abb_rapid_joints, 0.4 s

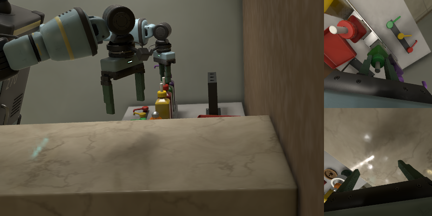R joints 123 54 -88 75 -86 103 -128, 551 -421 358, 0 1 -100, -50 -86 0, 110. L joints 97 55 -74 64 81 -90 -137, 569 492 194, 0 0 -100, -58 81 0, 35. Torso joints 453. Base. Camera 769 -1621 705, -10 95 -29, 99 9 -7
T_ROB_R: MoveAbsJ [123.0,54.0,-88.3,75.1,-85.6,102.9,-128.1], vmax, fine, tool0;
T_ROB_R: g_MoveTo 110.0;
T_ROB_L: MoveAbsJ [96.9,54.5,-74.1,63.5,81.0,-90.1,-136.5], vmax, fine, tool0;
T_ROB_L: g_MoveTo 35.5;
Set_torso [452.5];
Set_base [0.0,0.0,0.0];

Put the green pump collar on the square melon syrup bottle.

T_ROB_R: MoveAbsJ [123.3,54.1,-88.2,75.2,-85.6,103.1,-128.0], vmax, fine, tool0;
T_ROB_L: MoveAbsJ [98.5,55.0,-76.9,64.0,82.3,-89.2,-159.7], vmax, fine, tool0;
T_ROB_L: g_MoveTo 50.2;
Set_torso [451.2];
Set_base [0.1,0.0,0.0];
